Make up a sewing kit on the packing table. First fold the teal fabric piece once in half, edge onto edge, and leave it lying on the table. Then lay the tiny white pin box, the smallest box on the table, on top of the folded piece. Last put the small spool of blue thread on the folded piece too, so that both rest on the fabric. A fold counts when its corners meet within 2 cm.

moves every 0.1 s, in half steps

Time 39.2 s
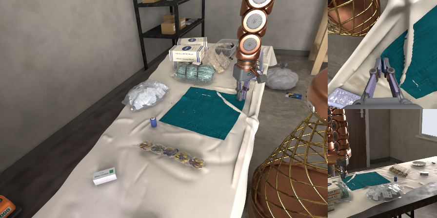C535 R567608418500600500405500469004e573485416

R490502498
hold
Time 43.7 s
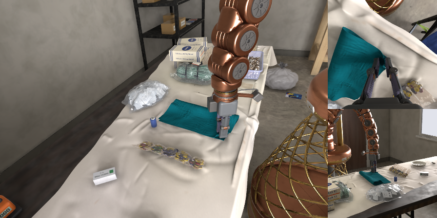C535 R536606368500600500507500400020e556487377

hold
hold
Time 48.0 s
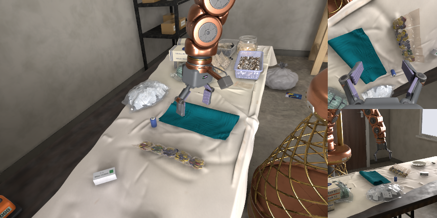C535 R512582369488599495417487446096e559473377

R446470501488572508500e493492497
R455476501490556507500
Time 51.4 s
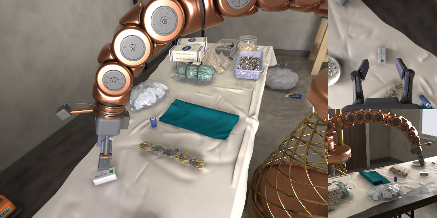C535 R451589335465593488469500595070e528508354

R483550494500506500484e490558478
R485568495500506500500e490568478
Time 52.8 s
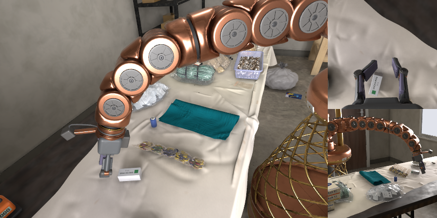C535 R449601335464593490473500596051e527522349

R555468501510490469500
R545506503508492473500
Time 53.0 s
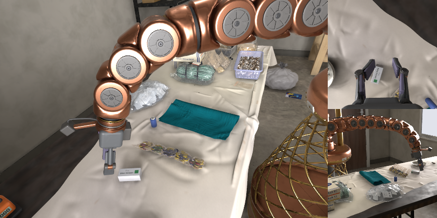C535 R454597335474596492470500595052e527519349

R523538502
R505548503
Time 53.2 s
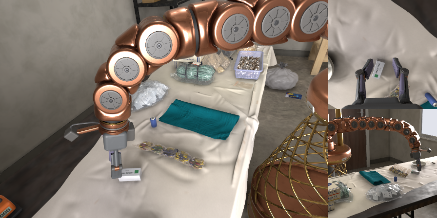C535 R457601335479598493468500595053e526522348

R502540501501500498500
R500522500
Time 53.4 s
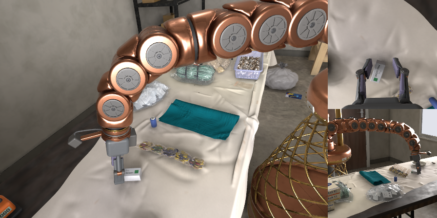C535 R457606335480598493468500595054e526525348

R499506502
hold
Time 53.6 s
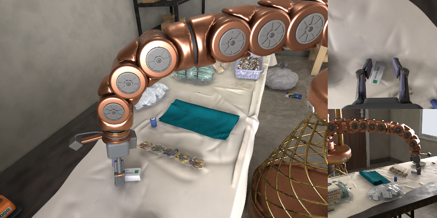C535 R457606335480598494468500595054e526526348

hold
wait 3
R501500498
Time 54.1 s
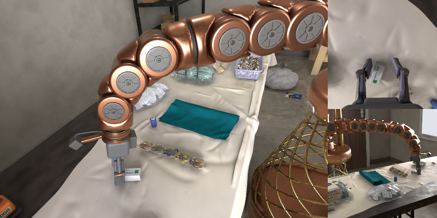C535 R457606335480598493468500595054e526526348

hold
R501498498
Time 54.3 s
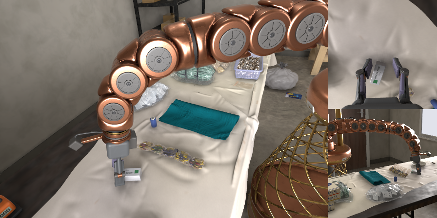C535 R457606335480598493468500595054e526526348

hold
hold
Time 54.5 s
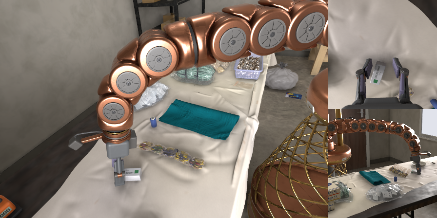C535 R457606335480598493468500595054e526526348

hold
R502474501
R502448501500494500512
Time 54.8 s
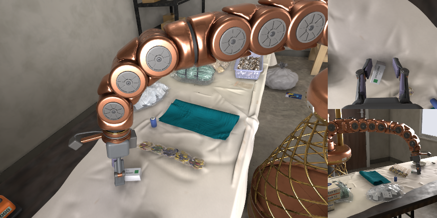C535 R457605335480598494468500595054e526524348

R504448500501476498500
R511472501502456496526
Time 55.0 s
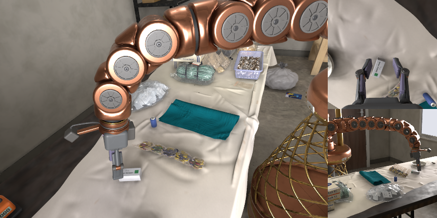C535 R458598335481598492461500592057e526520349

R516490499502442496500
R516494499502436496524
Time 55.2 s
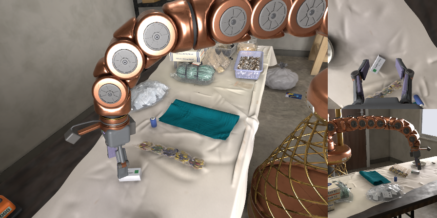C535 R459597334484598490443499582072e526518351

R514496498502432496500
R514496498499432497500
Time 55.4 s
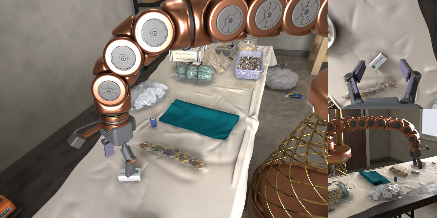C535 R461597334488598487425499566088e525518353

R516498499498432499500
R518500500496432500500
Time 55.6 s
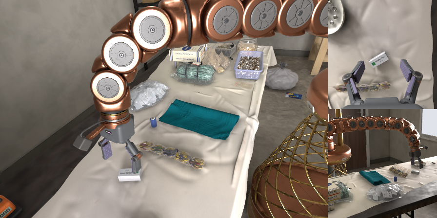C535 R462597334492598484411500546088e524518355

R516502499496434500500
R513506500496440500500
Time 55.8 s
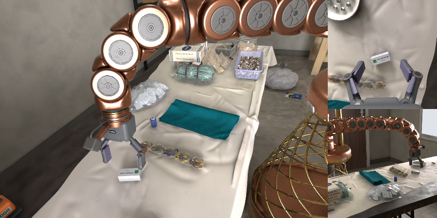C535 R464597334495598481403500523088e523519358

R512526499498458499500
R506546501498480499500
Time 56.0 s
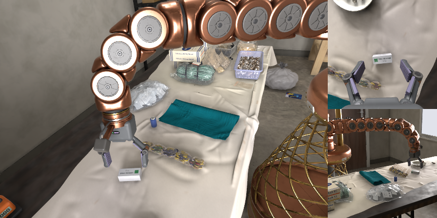C535 R466599334499598480400500506088e522522359

R501550503498494499500
R499538502
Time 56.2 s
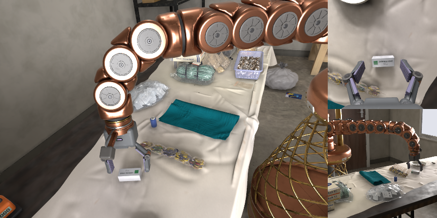C535 R466604334500598479400501503088e521526360

R500520500
hold
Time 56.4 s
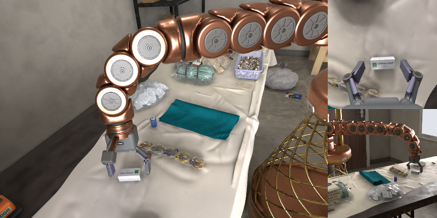C535 R465607334500598479400500503088e521528360

R500500500
hold
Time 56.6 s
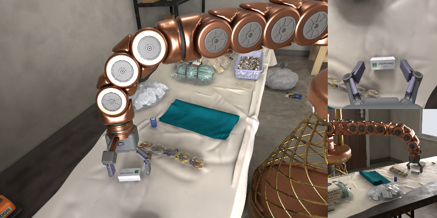C535 R465607334500598479400500503088e521528360

hold
R502500501500500500470
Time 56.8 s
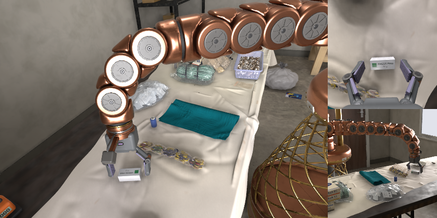C535 R465607334500598479400500503088e521528360

hold
hold
